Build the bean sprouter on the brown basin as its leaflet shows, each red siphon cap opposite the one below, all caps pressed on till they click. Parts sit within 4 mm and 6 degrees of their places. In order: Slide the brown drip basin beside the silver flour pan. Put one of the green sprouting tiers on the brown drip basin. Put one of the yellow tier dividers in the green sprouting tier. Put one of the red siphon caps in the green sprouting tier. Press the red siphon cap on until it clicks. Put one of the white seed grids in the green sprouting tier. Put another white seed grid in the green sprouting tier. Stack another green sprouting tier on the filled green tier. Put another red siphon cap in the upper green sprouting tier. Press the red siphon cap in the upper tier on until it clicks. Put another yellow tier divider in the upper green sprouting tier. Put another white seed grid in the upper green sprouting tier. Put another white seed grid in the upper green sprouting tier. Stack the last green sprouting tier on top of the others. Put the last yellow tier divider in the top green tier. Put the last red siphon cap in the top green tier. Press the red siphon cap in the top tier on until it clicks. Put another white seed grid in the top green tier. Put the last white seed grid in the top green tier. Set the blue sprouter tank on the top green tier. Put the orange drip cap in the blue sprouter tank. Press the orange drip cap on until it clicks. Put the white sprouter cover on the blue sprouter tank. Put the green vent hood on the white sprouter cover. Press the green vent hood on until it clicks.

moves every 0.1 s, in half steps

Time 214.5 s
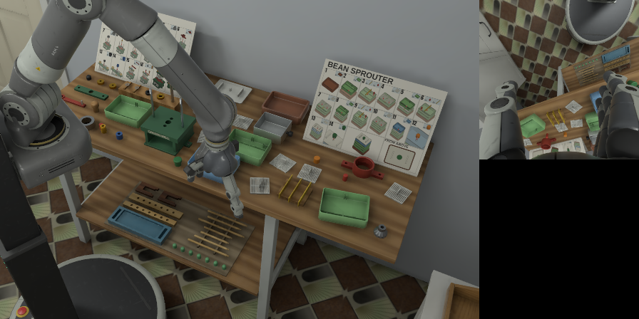C544 R489763488500600500440500580152t500408676i530590678m500590678r470590678e425619493

hold
hold
R500498500e494504501
Re489508502
Re485512503
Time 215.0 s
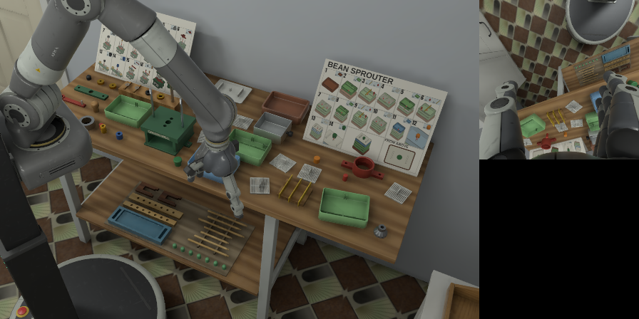C544 R489763488500600500440500580152t500408676i530590678m500590678r470590678e424620493

Re481516504
Re476520506
Re476522506
Re476524506
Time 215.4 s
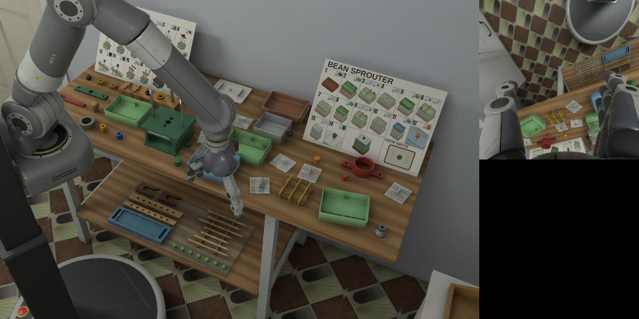C544 R489763488500600500440500580152t500408676i530590678m500590678r470590678e419624494

Re476526506
Re476526506
Re478526506
Re483524505
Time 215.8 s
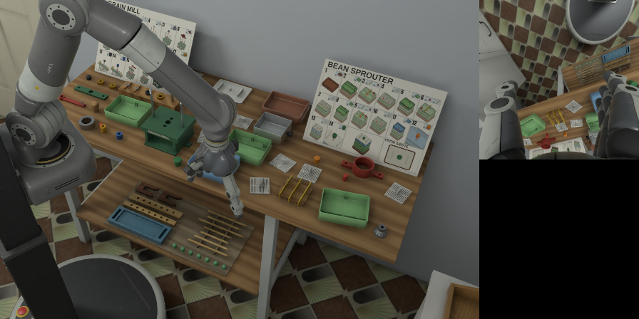C544 R489763488500600500440500580152t500408676i530590678m500590678r470590678e414630495

R500502500e487520504
Re489516502
hold
hold
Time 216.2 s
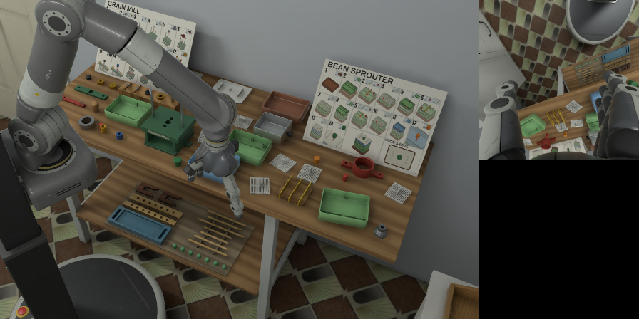C544 R489763488500600500440500580152t500408676i530590678m500590678r470590678e411633496

hold
hold
hold
hold
B500500497
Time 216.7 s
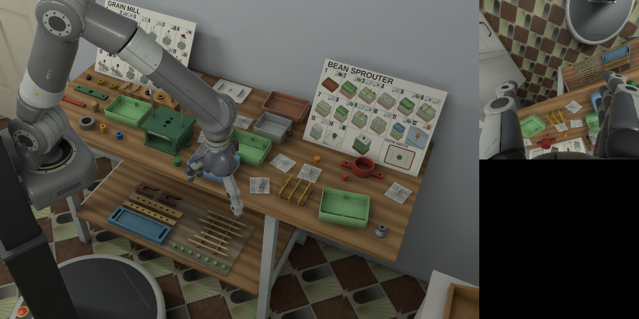C544 R489763488500600500440500580152t500408676i530590678m500590678r470590678e412633496

B500500489
B500500478
B500500468
R500500498 B500500459
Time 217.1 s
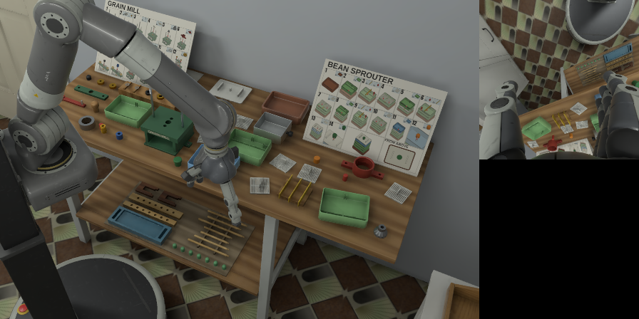C544 R488763480500600500445500583152t500408676i530590678m500590678r470590678e411633493

B500500451
R498500498 B500500444
B500500437
B500500431
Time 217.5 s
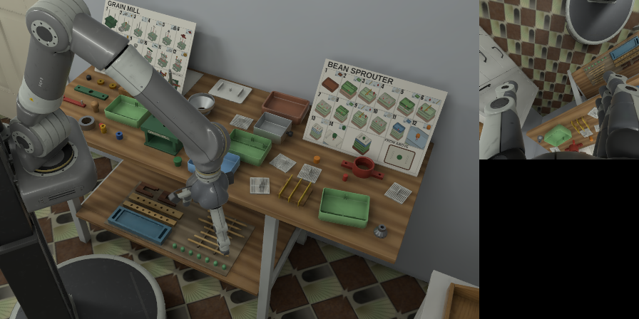C544 R483763458500600500460500591152t500408676i530590678m500590678r470590678e410633484

B500500427
B500500424
R500500498 B500500422
B500500422
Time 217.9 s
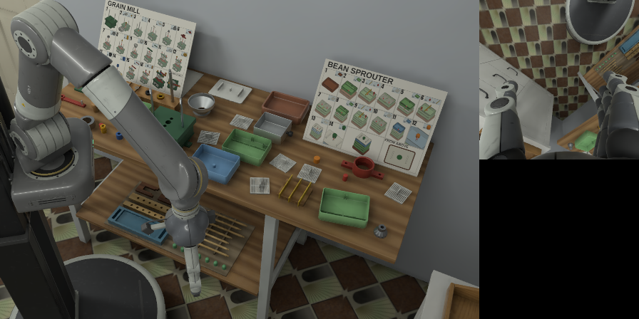C544 R471763430500600500482500598152t500408676i530590678m500590678r470590678e406633473

B500500423
B500500425
R500500502 B500500428
B500500432
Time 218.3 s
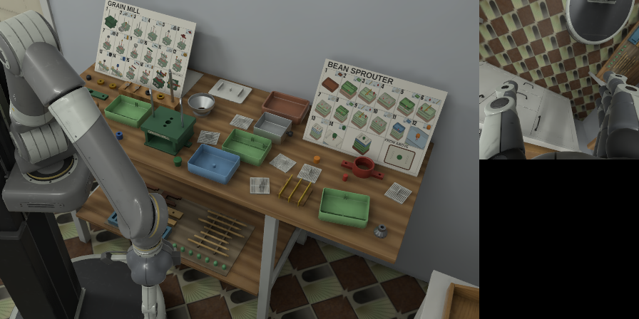C544 R453763407500600500505500600152t500408676i530590678m500590678r470590678e399633463

B500500439
B500500446
B500500454
B500500463
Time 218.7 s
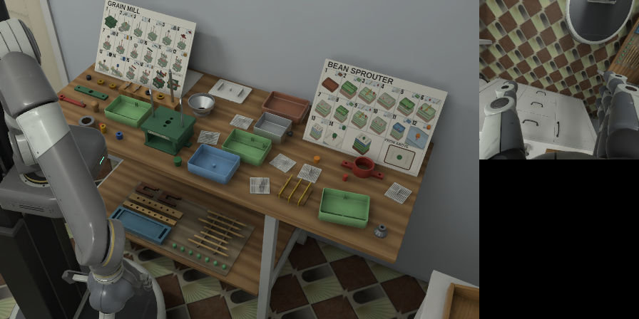C544 R438763393500600500521500598152t500408676i530590678m500590678r470590678e393633457

R502500502 B500500473
B500500482
B500500492
R502500500 B504500498
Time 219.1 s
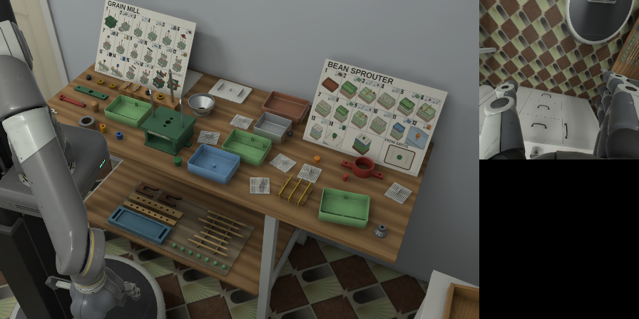C544 R430763388500600500528500596152t500408676i530590678m500590678r470590678e390633455

B513500500
B524500501
B534500501
B543500500
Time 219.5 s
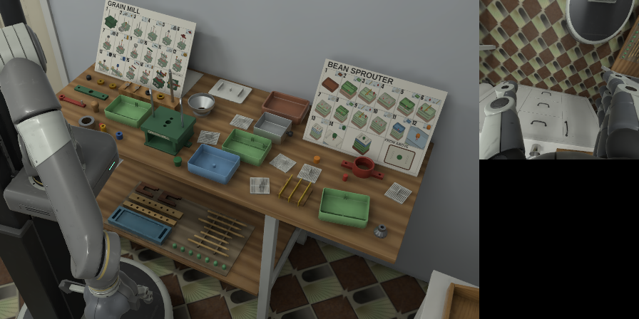C544 R437763386500600500528500596152t500408676i530590678m500590678r470590678e400633452

B550500500
B557500500
B562500500
B564500500
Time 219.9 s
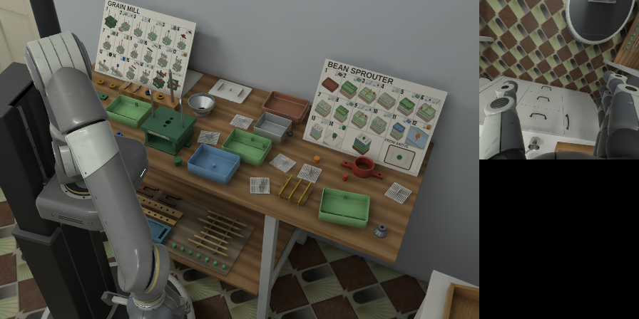C544 R463763378500600500528500596152t500408676i530590678m500590678r470590678e423633445

B565500501
B565500501
B562500500
B557500500
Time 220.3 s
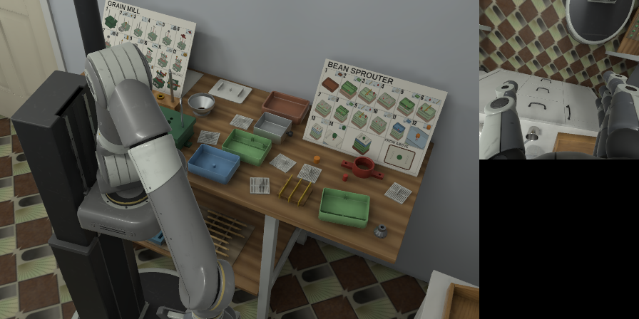C544 R491764371500600500528500596152t500408676i530590678m500590678r470590678e451633437

B552500500
B544500500
B535500500
B526500500
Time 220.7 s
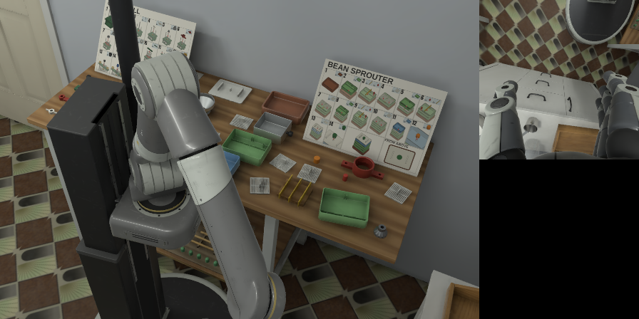C544 R509764365500600500528500596152t500408676i530590678m500590678r470590678e470633432

B516500500
hold
B500500505
B499500512
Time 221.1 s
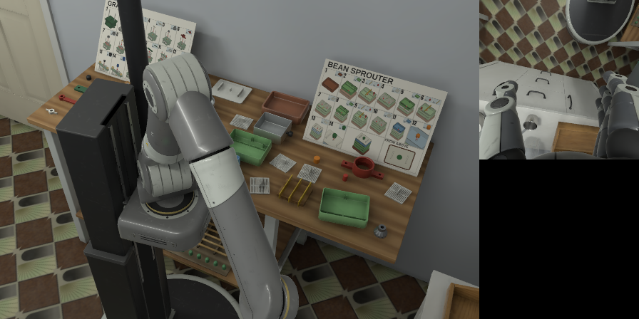C544 R514763364500600500527500596152t500408676i530590678m500590678r470590678e474633431

B499500520
R504500501 B500500528
B500500535
B500500542
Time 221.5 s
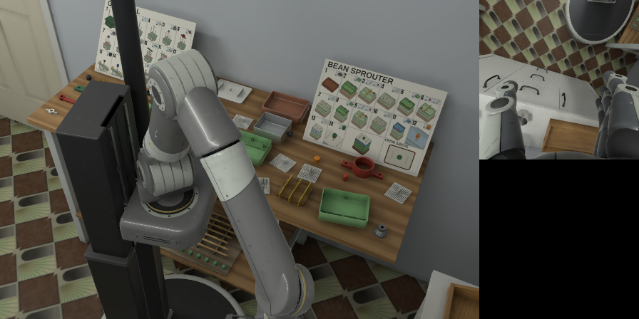C544 R523763370500600500519500598152t500408676i530590678m500590678r470590678e477633433

B500500548
R502500502 B500500554
B500500559
B500500564
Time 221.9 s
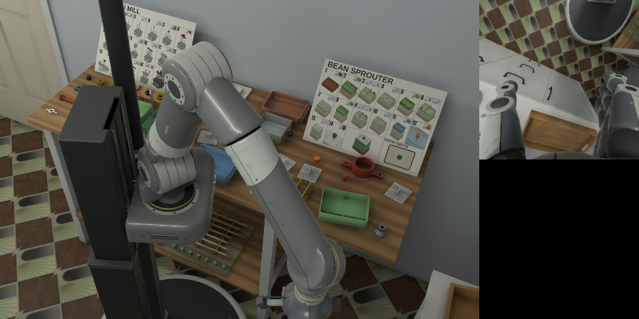C544 R539763385500600500503500600152t500408676i530590678m500590678r470590678e483633439

B500500569
B500500573
B500500576
B500500578
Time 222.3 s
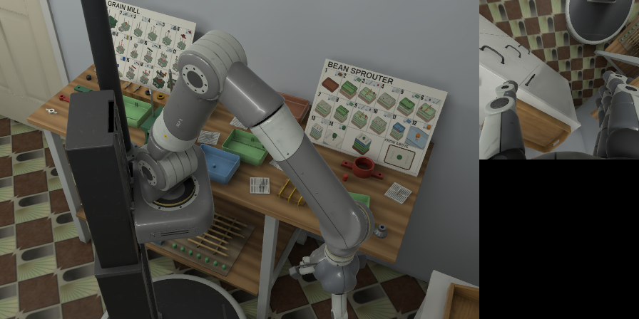C544 R556763408500600500481500598152t500408676i530590678m500590678r470590678e490633449

B500500580
B500500581
B500500581
B500500581
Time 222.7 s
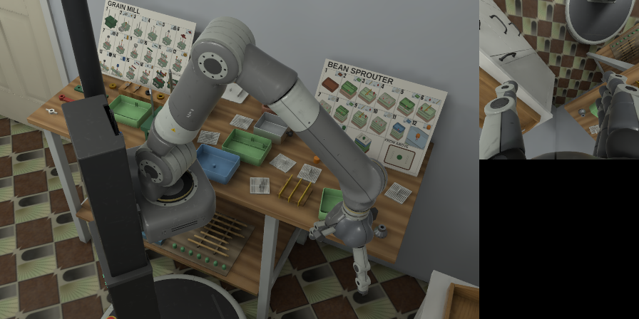C544 R568763438500600500457500590152t500408676i530590678m500590678r470590678e494633461

B500500580
B500500578
B500500576
B500500572
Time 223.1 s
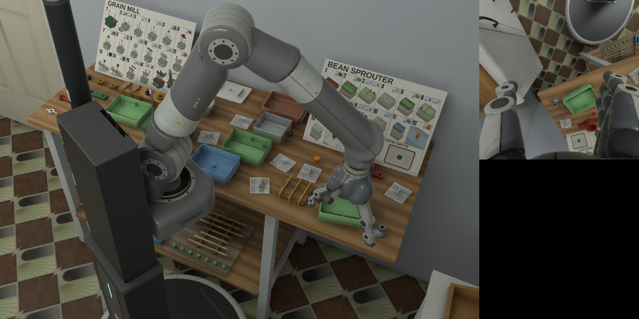C544 R572763465500600500439500579152t500408676i530590678m500590678r470590678e495633474

B500500568
B500500564
B500500559
B500500554
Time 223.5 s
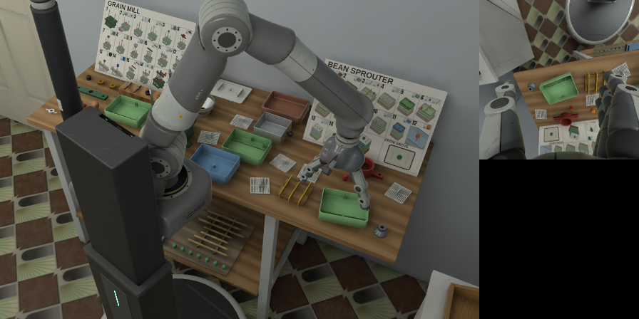C544 R571763495500600500422500563152t500408676i530590678m500590678r470590678e494633484

B500500547
B500500541
R500500498 B500500534
B500500527
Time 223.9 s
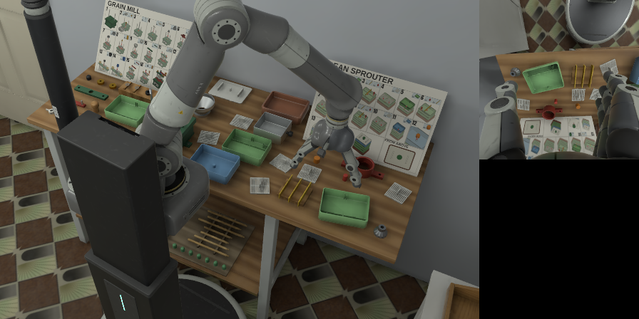C544 R567763510500600500415500553152t500408676i530590678m500590678r470590678e492633490

B500500520
B500500512
R500500498
hold
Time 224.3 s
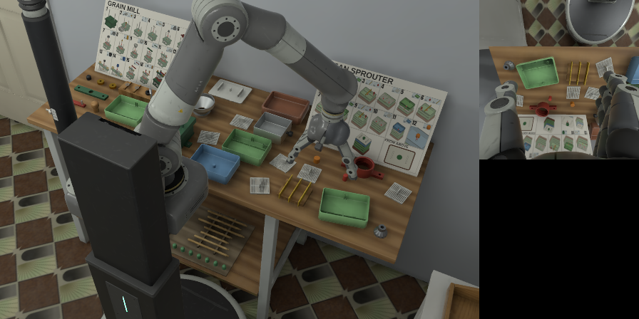C544 R565763516500600500413500549152t500408676i530590678m500590678r470590678e491633492

hold
hold
R497486514t500504500i500496500m500496500r500496500
R492474529t500512500i500488500m500488500r500488500
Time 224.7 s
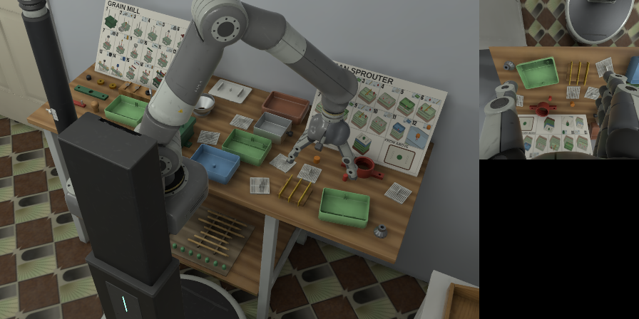C544 R565762517500600500413500549152t500408676i530589678m500589678r470589678e490633492

R488480553
R484492572498498498500t500510499i500490499m500490499r500490499
R481508586t500508499i500490499m500490499r500490499
R478520591t500507500i500489500m500489500r500489500
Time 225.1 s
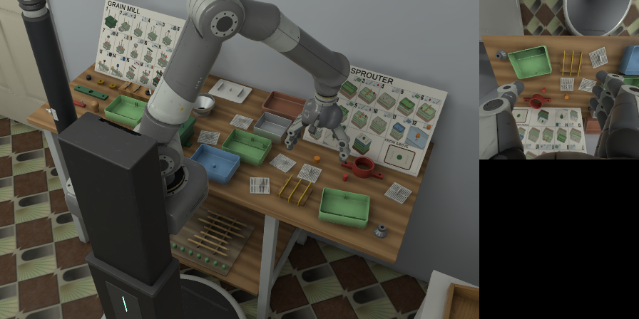C544 R562760529501600499412501548133t500420676i530576678m500576678r470576678e489633497

R478524593500498498500t500506500i500488500m500488500r500488500
R478526593500496498500t500507500i500488500m500488500r500488500
R477526595t500507500i500488500m500488500r500488500
R477526595500498498500t500508499i500488500m500488500r500488500
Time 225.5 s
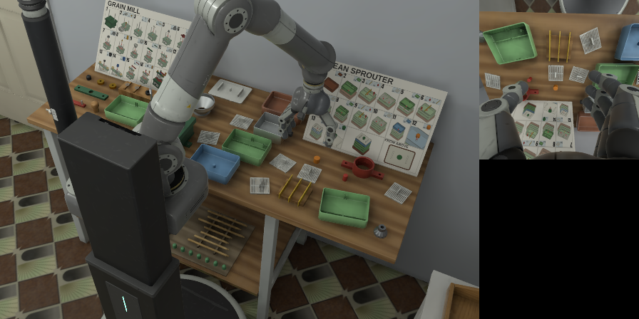C544 R556766553502600499412502547108t500429676i530560678m500560678r470560678e493636505

R478526591498498498500t500509499i500488500m500488500r500488500
R476524591t500510499i500488500m500488500r500488500
R478524593500498498500t500510500i500488500m500488500r500488500
R478526591t500511500i500488500m500488500r500488500
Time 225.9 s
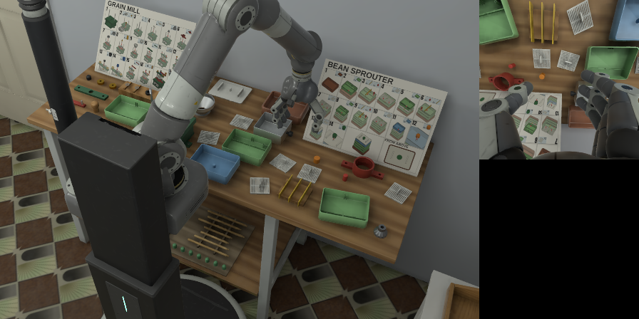C544 R551772573503600498411504546084t500439676i530546678m500546678r470546678e497642517

R478526591500498498500t500511500i500488500m500488500r500488500
R478524593t500511500i500488500m500488500r500488500
R478524593500498498500t500512500i500488500m500488500r500488500
R478526591501498496500t500512500i500488500m500488500r500488500
